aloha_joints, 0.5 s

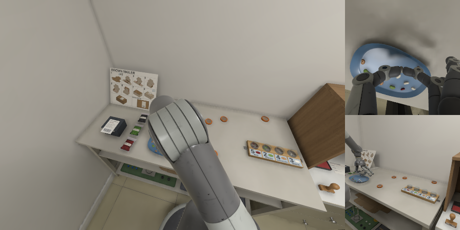R joints -74 40 -26 97 -1 56 78, 409 451 41, 7 -8 -99, 65 -75 10, 3, tips 0 -16 158, 30 113 167, 0 10 161, -30 113 167. Torso joints 695. Base. Camera 10 196 764, 60 33 -73, 48 -88 0
[-1.294, 0.704, -0.449, 1.688, -0.014, 0.978, 1.367, 0.02, 0.000, -0.016, 0.158, 0.030, 0.113, 0.167, 0.000, 0.010, 0.161, -0.030, 0.113, 0.167, 0.695, 0.000, 0.000, 0.000]

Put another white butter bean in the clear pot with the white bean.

[-1.292, 0.632, -0.462, 1.707, -0.065, 1.030, 1.318, 0.00, 0.000, -0.012, 0.156, 0.030, 0.100, 0.174, 0.000, 0.004, 0.157, -0.030, 0.105, 0.172, 0.695, 0.000, 0.000, 0.001]
